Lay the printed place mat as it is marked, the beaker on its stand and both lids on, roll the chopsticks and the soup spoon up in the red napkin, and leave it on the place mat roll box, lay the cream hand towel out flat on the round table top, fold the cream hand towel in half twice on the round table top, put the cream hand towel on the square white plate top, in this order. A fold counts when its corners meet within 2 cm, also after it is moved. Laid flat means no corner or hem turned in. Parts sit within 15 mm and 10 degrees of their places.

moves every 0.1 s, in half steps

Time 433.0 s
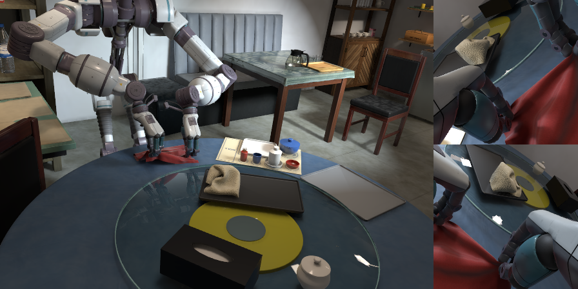C526 R449677595498600502567503425000t522552651i529569654m506567653e325579611 L485687620498600503458497591000t521444650i530433654m506435652e521635749

L500486500
L498486501
L498486501
L497484502t502492497i500509497m500501500
L498484501t501500499i500504499m500498501
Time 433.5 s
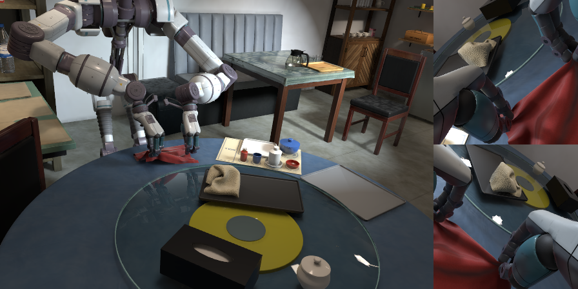C526 R449677595498600502567503425000t522552651i529569654m506567653e325579611 L485683620498600503458497591000t521445650i530432654m506435652e521634748

L498486501t500507502i500500501m500496502
L498490501t500506501
hold
L500498500t501493498i500505498m500502499
Lt502484494i500511495m501505497
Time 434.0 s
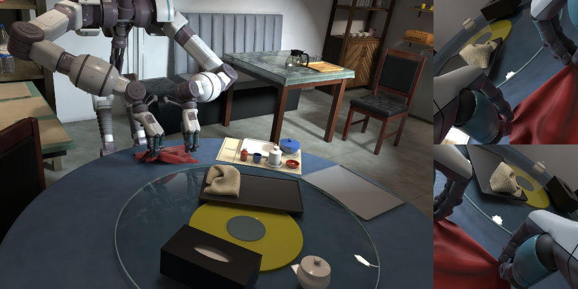C526 R449677595498600502567503425000t522552651i529569654m506567653e324579611 L485682620498600503458497591000t521448651i530434654m506433653e521634748

Lt500506502i500500501m500500501
Lt500505502i500500501m500502502
Lt500509502i500493501m500494502
Lt500509501i500490500m500492500
L502500499500502500500t500511501i500488500m500488500
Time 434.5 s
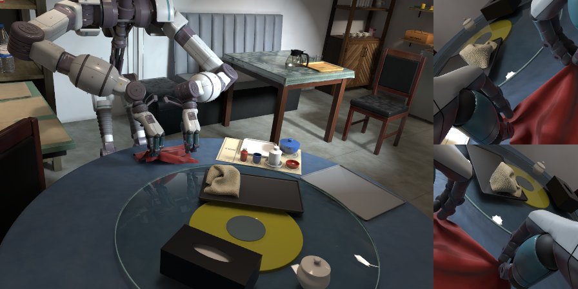C526 R449677595498600502567503425000t522552651i529569654m506567653e324579611 L485682620498600503458497591006t521456653i531429655m506429654e521634748

L502502499t500511500i499489500m500489500
L504502499499502498500t500511500i499489500m500489500
L504504499t501509500i499491500m500490500
L503504498497502499500
L503504498497504499500
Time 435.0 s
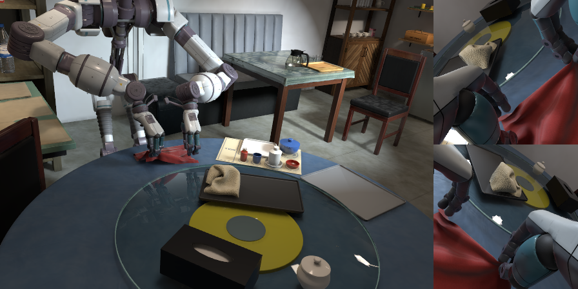C526 R449677595498600502567503425000t522552651i529569654m506567653e324579611 L486682620499600502460498592038t522471653i529413655m506412655e522634749

L503502498
L503502498t500501500
L501502497498502501500
L503504498497502499500
hold
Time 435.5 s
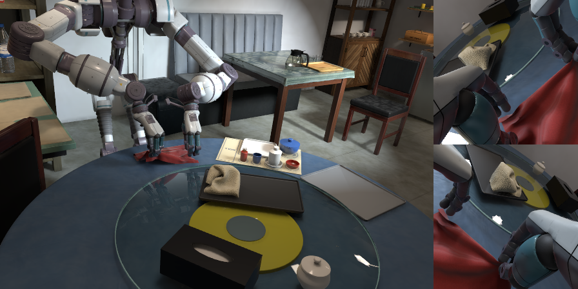C526 R449677595498600502567503425000t522552651i529569654m506567653e324579611 L487683619500600500462500593039t522472653i529412655m506412655e522634750

L502506499499502498500
L502508499e504494499
L502512499500502500500
L502514499
L498518501
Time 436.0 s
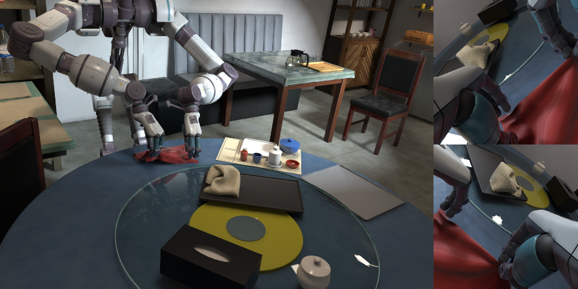C526 R449677595498600502567503425000t522552651i529569654m506567653e324579611 L487686619500600500463500593039t522472653i529412655m506412655e522633750

L498516501
L500512500
L500510500
hold
hold
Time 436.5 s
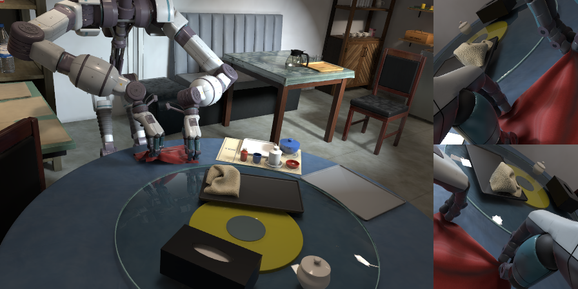C526 R449677595498600502567503425000t522552651i529569654m506567653e324579611 L487688619500600500463500593039t522472653i529412655m506412655e522635750

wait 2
L500504500
L500506500
L500506500
L500504500
L500504500
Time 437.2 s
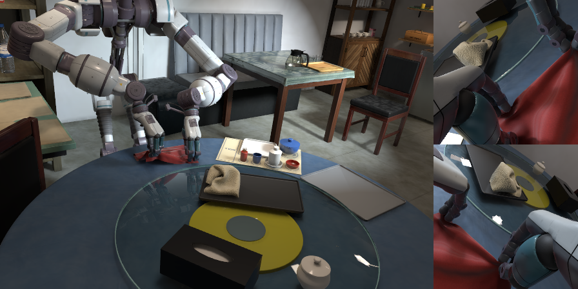C526 R449677595498600502567503425000t522552651i529569654m506567653e324579611 L487689619500600500463500593039t522472653i529412655m506412655e521635750

hold
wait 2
L500502500
L500504500
L500504500
hold
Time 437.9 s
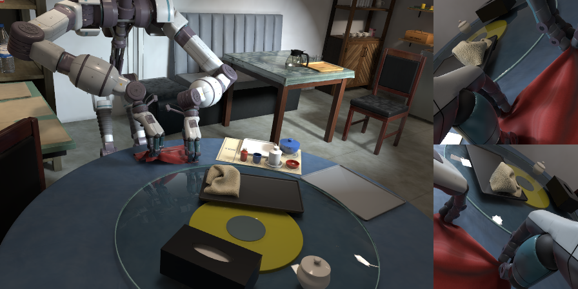C526 R449677595498600502567503425000t522552651i529569654m506567653e324579611 L487690619500600500463500593039t522472653i529412655m506412655e521635750

hold
L500502500
L500504500
L500504500
hold
Li501499499
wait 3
